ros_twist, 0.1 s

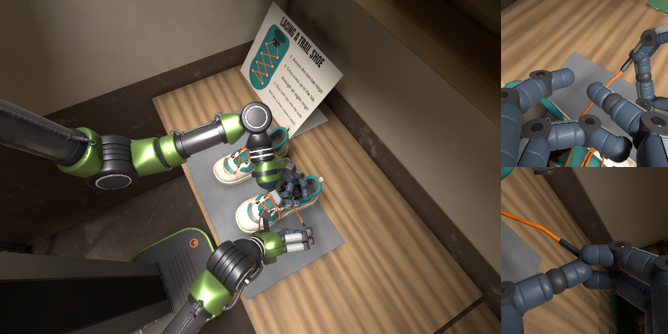R 537 -122 186, 96 -19 -23, 13 -43 90, 0, tips 0 -3 128, 12 5 131, -12 4 130. L 554 -36 206, 41 -69 -60, -86 -50 -1, 0, tips 0 11 146, 12 -17 146, -12 22 98. Base. Camera 361 -136 800, 19 37 -91, 89 -45 0

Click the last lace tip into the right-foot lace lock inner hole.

right_twist: {linear: {x: -0.009, y: -0.066, z: 0.053}, angular: {x: -0.17, y: -0.43, z: 0.17}}
right_gripper: {position: 0.000}
right_thumb: {thumb_x: 0.000, thumb_y: 0.000, thumb_z: 0.000}
right_index: {index_x: 0.000, index_y: 0.000, index_z: 0.000}
right_middle: {middle_x: 0.000, middle_y: 0.000, middle_z: 0.000}
left_twist: {linear: {x: -0.036, y: -0.092, z: 0.006}, angular: {x: -0.39, y: 0.41, z: -0.19}}
left_gripper: {position: 0.000}
left_thumb: {thumb_x: 0.000, thumb_y: 0.000, thumb_z: 0.000}
left_index: {index_x: 0.000, index_y: 0.000, index_z: 0.000}
left_middle: {middle_x: 0.000, middle_y: 0.000, middle_z: 0.000}
cmd_vel: {linear: {x: 0.000, y: 0.000}, angular: {z: 0.00}}
